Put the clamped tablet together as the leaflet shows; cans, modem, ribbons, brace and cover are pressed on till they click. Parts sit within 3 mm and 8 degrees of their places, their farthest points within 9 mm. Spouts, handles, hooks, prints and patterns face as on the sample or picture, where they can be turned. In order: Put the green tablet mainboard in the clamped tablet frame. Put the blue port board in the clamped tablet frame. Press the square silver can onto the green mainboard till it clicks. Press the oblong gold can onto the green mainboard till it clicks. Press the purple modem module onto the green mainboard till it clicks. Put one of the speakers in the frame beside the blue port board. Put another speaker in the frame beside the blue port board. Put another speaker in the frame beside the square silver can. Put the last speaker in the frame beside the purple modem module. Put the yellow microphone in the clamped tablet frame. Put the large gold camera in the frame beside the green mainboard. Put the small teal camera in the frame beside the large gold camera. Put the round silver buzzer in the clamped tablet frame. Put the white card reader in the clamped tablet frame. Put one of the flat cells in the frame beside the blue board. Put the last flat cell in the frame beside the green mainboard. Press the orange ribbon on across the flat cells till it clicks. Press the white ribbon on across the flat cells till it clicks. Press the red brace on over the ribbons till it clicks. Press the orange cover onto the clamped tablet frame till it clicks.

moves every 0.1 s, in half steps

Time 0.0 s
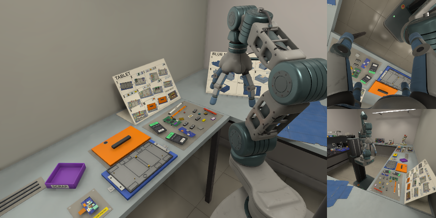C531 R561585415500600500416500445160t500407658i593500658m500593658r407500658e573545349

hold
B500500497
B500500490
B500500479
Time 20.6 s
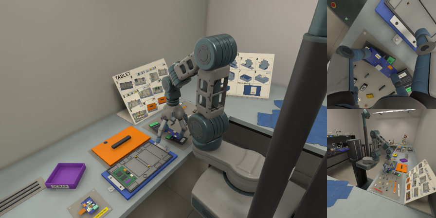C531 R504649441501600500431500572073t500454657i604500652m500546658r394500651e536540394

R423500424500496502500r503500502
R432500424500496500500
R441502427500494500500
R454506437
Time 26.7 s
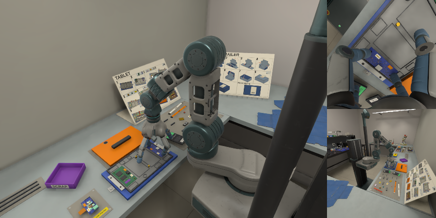C531 R485654419500600500426500567073t500454657i602500653m500546657r397500653e528540387

R500502500
R500498500
R500492498
hold
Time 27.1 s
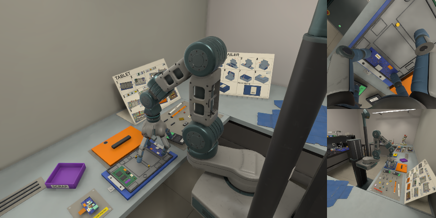C531 R485653419500600500426500567073t500454657i602500653m500546658r397500653e528540386

R500496500
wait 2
R502502502
R502504502
R502508502
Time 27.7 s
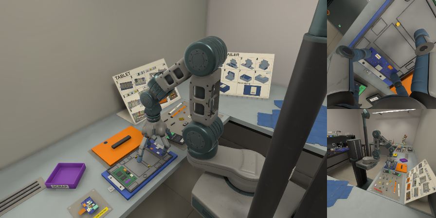C531 R485653419500600500426500567073t500454657i602500653m500547658r397500653e528540387

R502510500
R502510500
R500508500
hold
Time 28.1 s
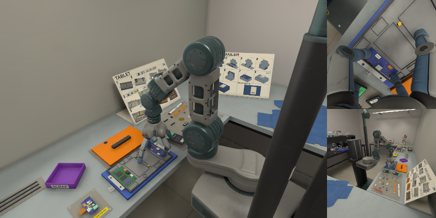C531 R485655419500600500426500567073t500454657i602500653m500546657r397500653e527540388

R500502500
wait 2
Rt500504499i502500499m500493498r499500499
Rt500501500i510500494m500497499r490500494
Rt500498500i517500488m500501500r485500491
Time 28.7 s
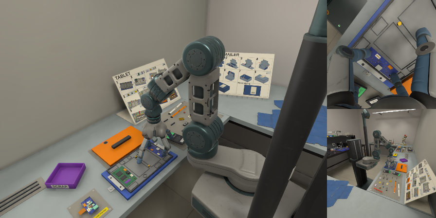C531 R485655419500600500426500567074t500454657i608500650m500547657r392500650e527540388

Rt500497500i517500488m500502500r482500487
Ri513500490m500502500r487500490
Ri506500495m500503500
R500500500i503500497
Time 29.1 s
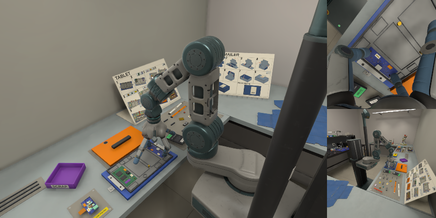C531 R485655419500600500426500567077t500452657i623500639m500548657r377500639e527540388

R500494500t500499501m500503501
R500488500
R500484500m500500501
R500486500t500501500m500499500
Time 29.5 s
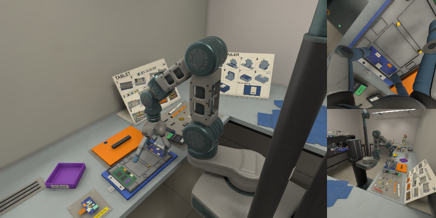C531 R485652419500600500426500567080t500451658i624500638m500550658r376500638e529540387

hold
hold
hold
R500490500t500512500m500488500
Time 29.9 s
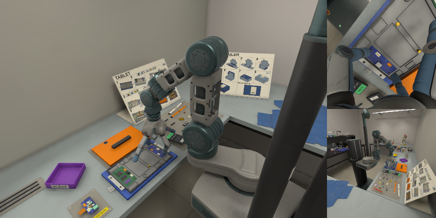C531 R485652419500600500426500567077t500452658i624500638m500549658r376500638e529540386

R503482505t500513500
R513482520500502500500t500513500m500487500
R525488543t500513500m500487500
R540494562500504500500t500513500m500487500
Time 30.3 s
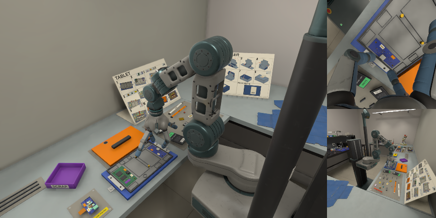C531 R489648425500600500427500568042t500470658i624500638m500532658r376500638e532540386

R553498572500506500500t500513499m500487499
R567502572500506500500t500509499m500487499
R576502569500506500500t500506500m500494500
R582502566500506500500t500504500m500495500
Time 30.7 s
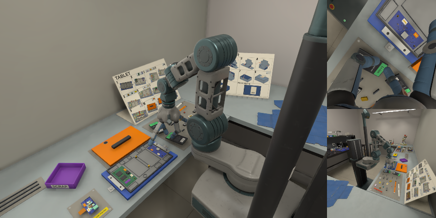C531 R503649440500600500430500571018t500482658i624500638m500520657r376500638e536540393

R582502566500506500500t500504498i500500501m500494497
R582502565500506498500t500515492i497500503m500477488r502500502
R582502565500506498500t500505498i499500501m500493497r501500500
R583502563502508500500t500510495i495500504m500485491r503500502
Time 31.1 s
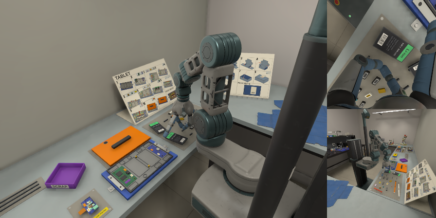C531 R519649452500600499432500574000t500491653i622500640m500507652r377500639e542540400

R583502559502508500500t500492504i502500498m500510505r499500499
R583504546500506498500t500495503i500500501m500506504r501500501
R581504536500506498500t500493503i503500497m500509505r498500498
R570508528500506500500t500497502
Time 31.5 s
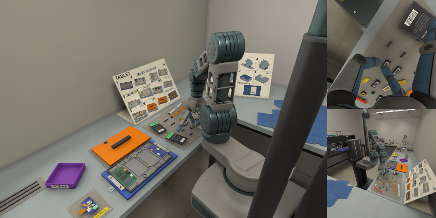C531 R538650463500600500437500577010t500485657i623500639m500514656r377500639e547540407

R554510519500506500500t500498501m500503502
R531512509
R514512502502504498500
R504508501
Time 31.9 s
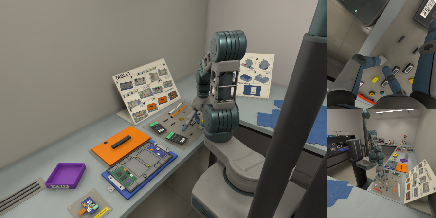C531 R544652465500600500439500579013t500484657i624500638m500516658r376500638e550540410

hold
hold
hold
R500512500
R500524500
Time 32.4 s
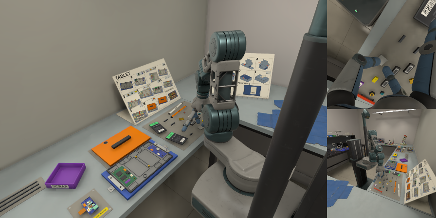C531 R544653465500600500439500579013t500484657i624500638m500516658r376500638e550540411

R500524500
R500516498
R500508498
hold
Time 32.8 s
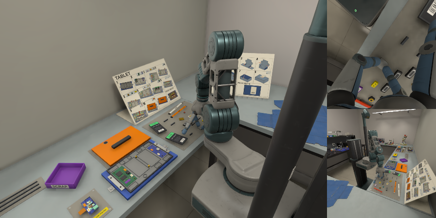C531 R544657465500600500439500579013t500484657i624500638m500516658r376500638e550540414

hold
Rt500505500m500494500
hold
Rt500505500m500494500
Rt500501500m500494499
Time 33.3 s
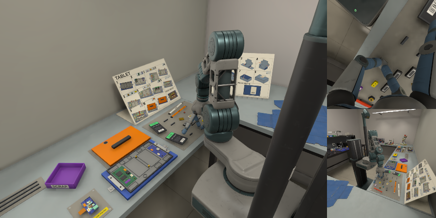C531 R544657465500600501439500579006t500487658i624500638m500512658r376500638e550540414

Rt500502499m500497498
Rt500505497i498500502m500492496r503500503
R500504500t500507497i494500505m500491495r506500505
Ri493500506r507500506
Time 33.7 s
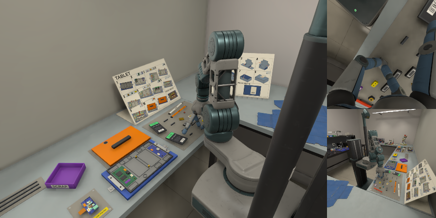C531 R544657465500600501439500579006t500487658i620500641m500512658r380500641e550540414

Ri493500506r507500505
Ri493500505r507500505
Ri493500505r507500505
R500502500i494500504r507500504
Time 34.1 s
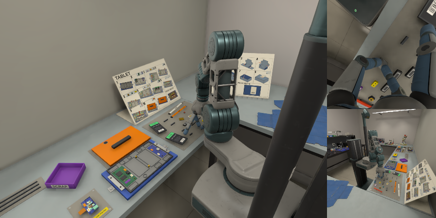C531 R544657465500600500439500579005t500487658i612500648m500512658r388500647e550540414

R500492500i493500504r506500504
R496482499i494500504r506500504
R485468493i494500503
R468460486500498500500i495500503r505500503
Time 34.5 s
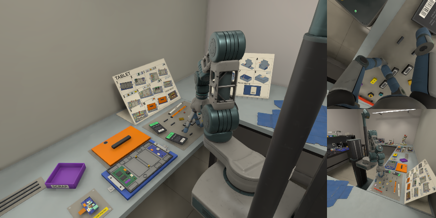C531 R542652464500600501439500579005t500487658i605500652m500512658r395500652e549540411

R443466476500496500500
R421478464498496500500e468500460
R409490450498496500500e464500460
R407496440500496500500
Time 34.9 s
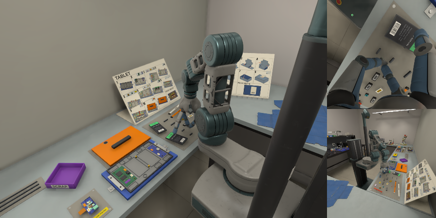C531 R526648456501600500437500577005t500487658i602500654m500512658r397500653e544540401

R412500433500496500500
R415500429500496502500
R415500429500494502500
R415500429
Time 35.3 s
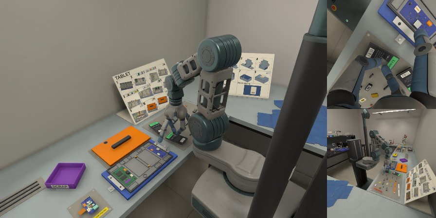C531 R507648441500600501434500575005t500487658i602500654m500512658r397500653e539540392

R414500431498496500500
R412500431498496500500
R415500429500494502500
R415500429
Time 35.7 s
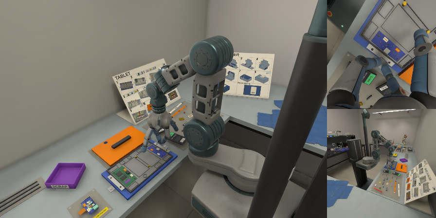C531 R491648428501600500432500574005t500487658i602500654m500512658r397500653e533540387

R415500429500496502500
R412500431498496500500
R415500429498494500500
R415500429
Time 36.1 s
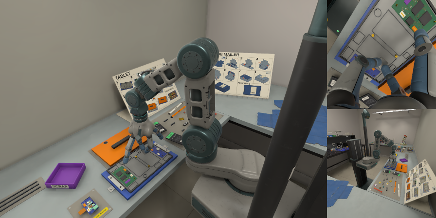C531 R471648411501600500430501571005t500487658i602500654m500512658r397500653e523540384

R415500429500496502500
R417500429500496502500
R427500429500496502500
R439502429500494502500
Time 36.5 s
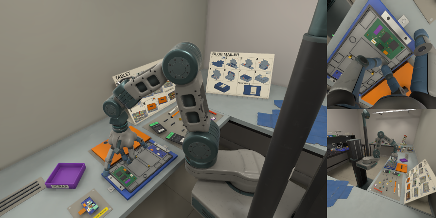C531 R454648396501600500428501569005t500487658i602500654m500512658r397500653e512542380

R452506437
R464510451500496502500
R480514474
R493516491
